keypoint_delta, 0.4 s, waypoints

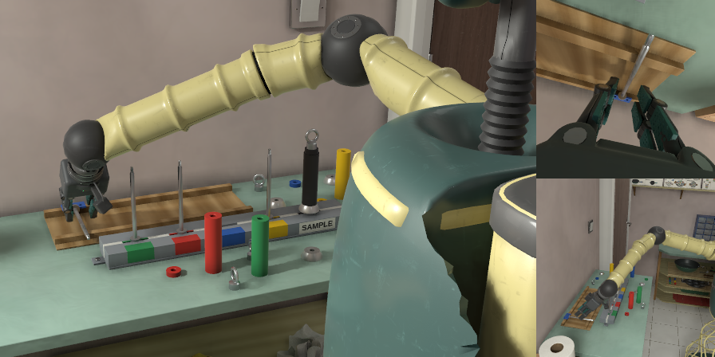R -359 650 1426, -25 76 59, -92 0 -39, 34. Base. Camera 709, 1 38 92, 100 -2 0

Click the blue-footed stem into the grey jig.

R500525500499499501499499501 B500500500
